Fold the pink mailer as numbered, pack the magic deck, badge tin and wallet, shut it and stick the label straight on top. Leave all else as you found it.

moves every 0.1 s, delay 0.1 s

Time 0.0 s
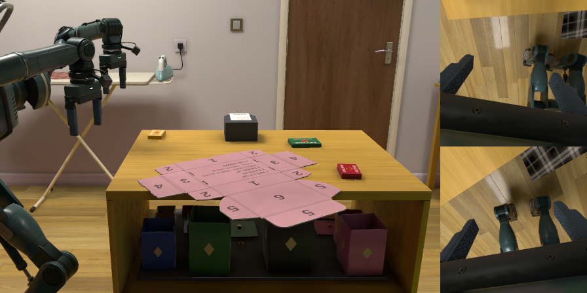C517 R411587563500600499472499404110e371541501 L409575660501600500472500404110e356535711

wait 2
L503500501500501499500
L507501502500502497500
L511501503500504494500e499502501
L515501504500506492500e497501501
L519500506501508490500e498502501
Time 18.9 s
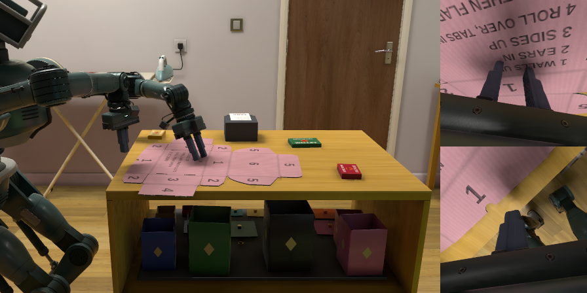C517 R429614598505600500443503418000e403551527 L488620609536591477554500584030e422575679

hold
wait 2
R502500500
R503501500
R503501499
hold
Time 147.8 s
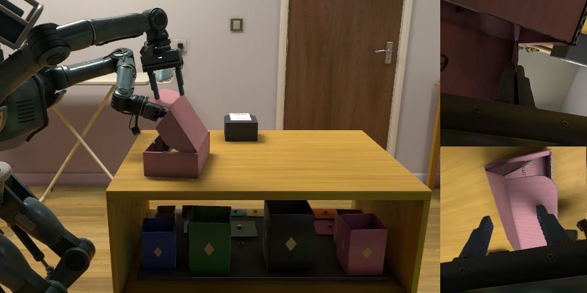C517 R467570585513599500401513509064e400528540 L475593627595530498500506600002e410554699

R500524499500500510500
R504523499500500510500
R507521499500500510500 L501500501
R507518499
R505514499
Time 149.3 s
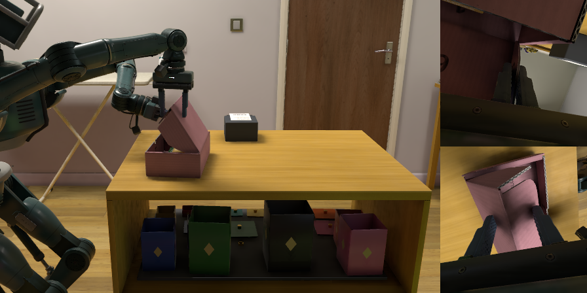C517 R469582584497600500400497509054e406537546 L475593628595531499499506600022e410554699

hold
L497500500500501501500
L482497500502504503500
L467493502504506506500
L467493508503505509500
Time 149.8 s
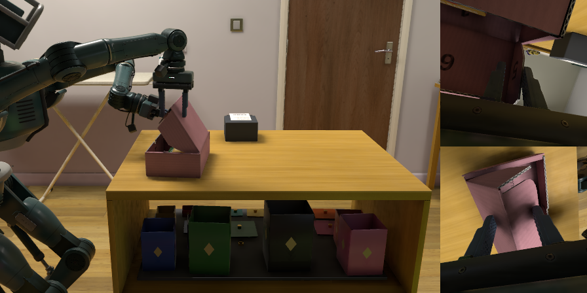C517 R469582584497600500400497509053e406537546 L465591628593537494506503600024e408552702

R500502500500500499495 L475495516502503511500e480487523
R498506500499500492500 L486498523499500513500e478490525
R493510500498500485495 L493499527497497515500
R491512500499500483500e483479468 L496499528496496515500
R492513501499500483500 L498499529496496515500
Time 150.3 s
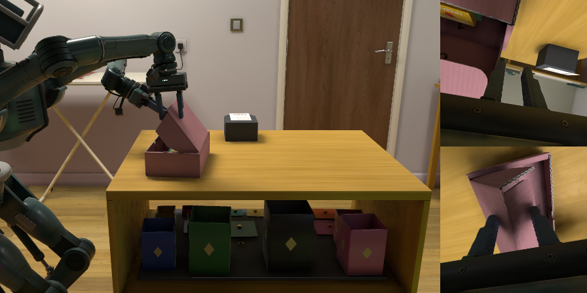C517 R466586584519598498402519509047e402531536 L459590642580559493502508600024e396548716

R492514501498500482497 L498499529496496515500
R492514501498500483500 L498499527497497513500
R494509501499499490500 L499499516498498508500
L500500505
hold
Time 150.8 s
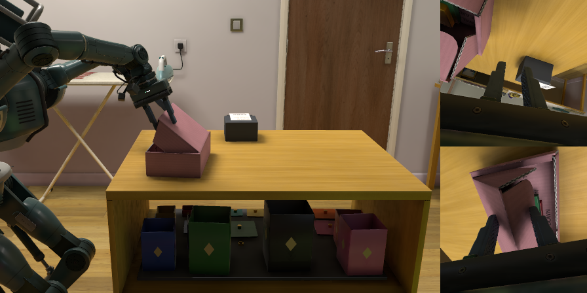C517 R464590585539592496408539508045e396525529 L458589650571571493497513599024e389549722

hold
L500500500
hold
R499504500500500497500
R496509500499500492500
R494513500499500488500
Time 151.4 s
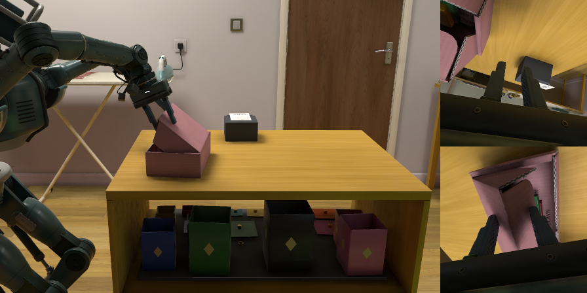C517 R463591585544590496411544508045e395524529 L458589651571571493497513599024e389549722

R494515500499500487500
R495515500499500487500
R495515500498500488500
R495511501499500494505
R495505501501500505500
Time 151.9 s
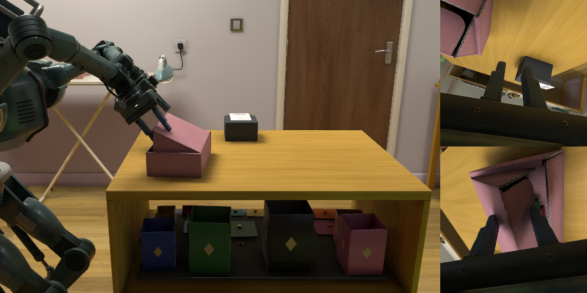C517 R460598585562578494422562507048e393521530 L458589651571571493497513599024e389549722

R496501501501500513500
R496499501501500516500
R495499501502500517531
R493501501502500517500
R492503501501500513500
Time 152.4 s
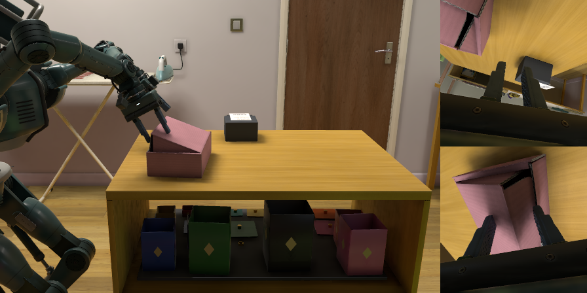C517 R457598586540591496409541508064e396525528 L458589651571571493497513599024e389549722

R490506501501500508500
R491510501
R493513500
R495514500
R497514500
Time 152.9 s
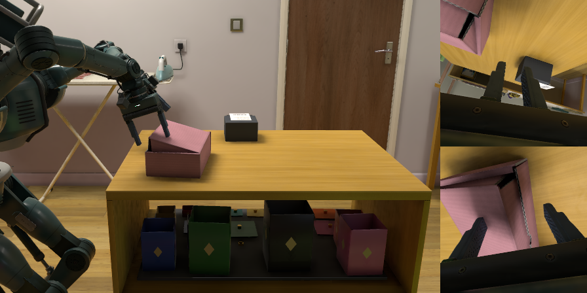C517 R453603586531595497405531509083e397527527 L458589651571571493497513599024e389549722

R498513500
R499513500
R500511500
R500508500
R500505500
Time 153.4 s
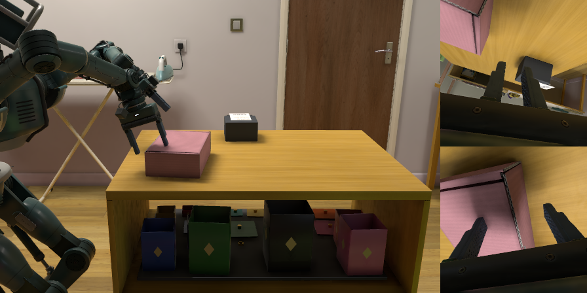C517 R452609586531595497405531509083e398529528 L458589651571571493497513599024e389549722

R500503500
hold
hold
R500485497501500502500
R500470494503501502500
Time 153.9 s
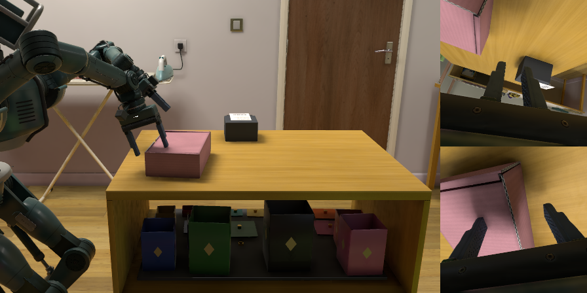C517 R452607586531595498405531509083e398529527 L458589651571571493497513599024e389549722

R503470492509504502500
R505482492513506502460
R508488490515507503460
R509489488516507503460
R510489488516507502460e492510475
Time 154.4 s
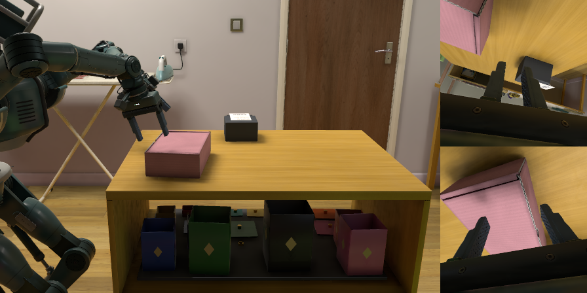C517 R455596581527595517406523526065e393532513 L458589651571571493497513599024e389549722

R510489488516507502466
R510488488516507503500
R510488487515507503500
R510488487515507503500
R509489488515507503500
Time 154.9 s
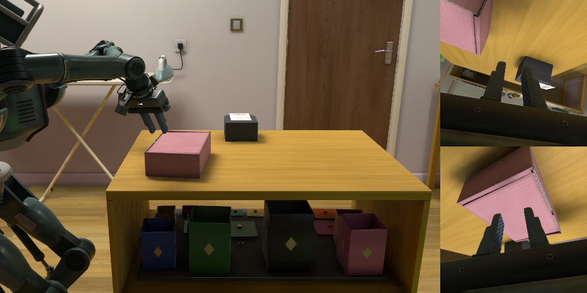C517 R461590574527587541410507543031e389539502 L458589651571571493497513599024e389549722

R506493492509504501500
hold
R500500501500500500500
hold
L500500500
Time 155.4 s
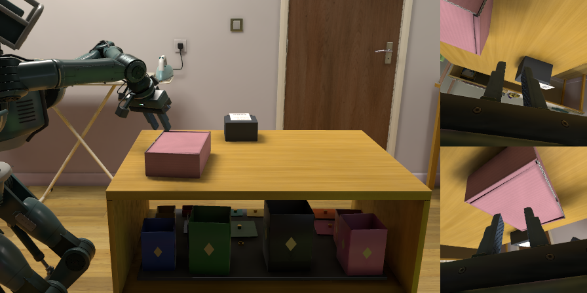C517 R462588572527584547412503547031e388541499 L458589651571571493497513599024e389549722

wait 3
R499500501
hold
R500500500
hold
B500501498
B500505494
B500511487
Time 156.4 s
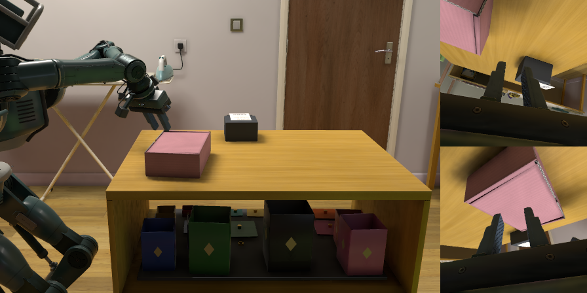C517 R462588572527584546412503547031e387541500 L458589650571571493497513599024e390549723

B501517481
B501521475
B501525469
B501529464
B501532461
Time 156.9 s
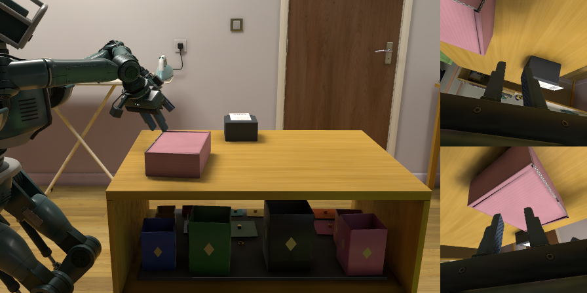C517 R459588570532584543417503556031e378541506 L464589649569571486508512599024e403549728

B502534459
B502535457
B502535457
B502535457
B502533459
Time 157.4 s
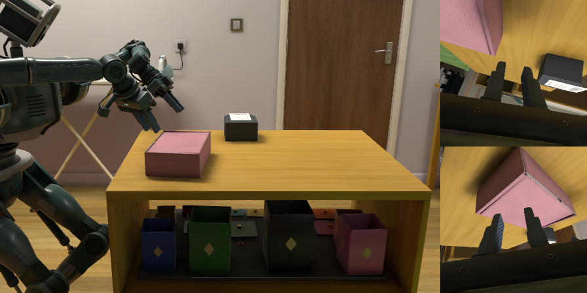C517 R455588568538584538426503568031e363541518 L471589645566571476522513597024e424549733

B502531462
B501528467
B501524471
B501519476
B500514483
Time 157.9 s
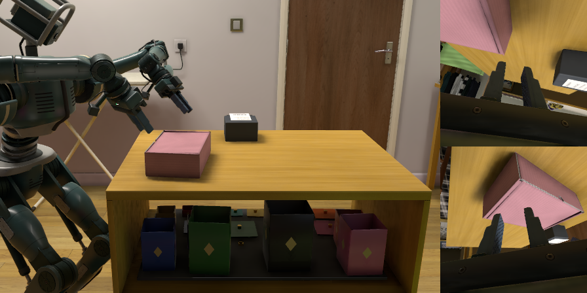C517 R451588567543584533436503577031e354541529 L477589642563571467535513593024e441549734

B500508490
R500500500 B500503496
hold
hold
hold
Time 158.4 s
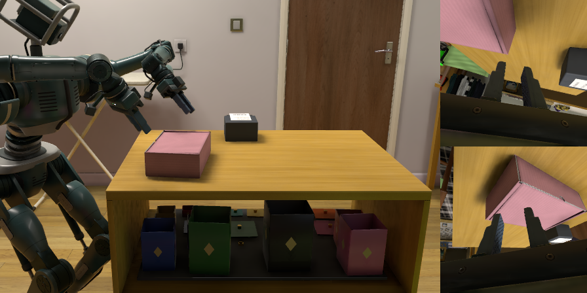C517 R450588567544584532438503578031e353541531 L478589641562571465537513592024e444549734

hold
L506500507503506495518
L511500514506511490500
L513500517506513488500
L513500517507514488500
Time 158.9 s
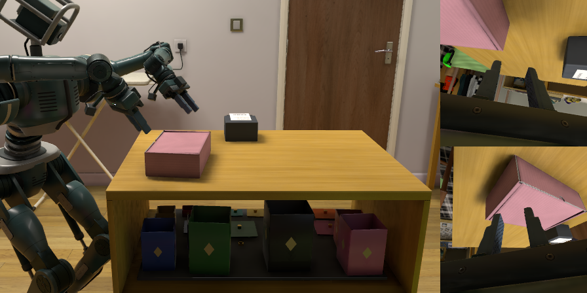C517 R450588567544584532438503578031e353541531 L483589646566564461552499585042e441553741

L513500517507513489500
L513500516506513489500
L513500516507513488500
L513500517507513488500
L513500517506513488500
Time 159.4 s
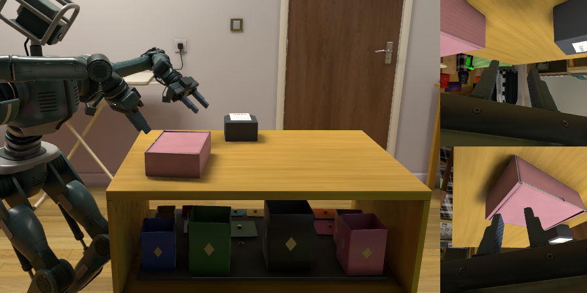C517 R450588567544584532438503578031e353541531 L490589656568555452569475568042e433560753

L513500516506513488500
L513500516507513488500
L512500516507514488500
L512500516507514489500
L512501516507513489500
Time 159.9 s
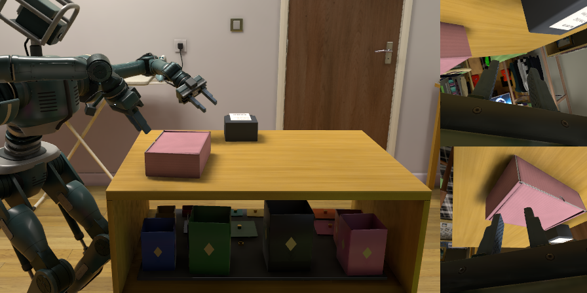C517 R450588567544584532438503578031e353541531 L496589664566547442575453547042e424567761

L512501516507513488500
L512501517507513488500
L512500517507513488500
L512500516507514488500
L512501516507514488500
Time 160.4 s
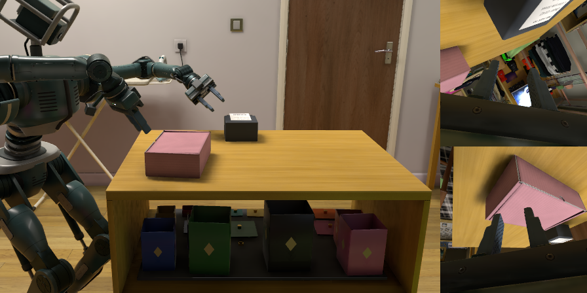C517 R450588567544584532438503578031e353541531 L503589673561541432570432522042e418570765

L511501516507514488500
L511501516507514488500
L511501516507514488500
L511501516507514488500
L511501516507514487500
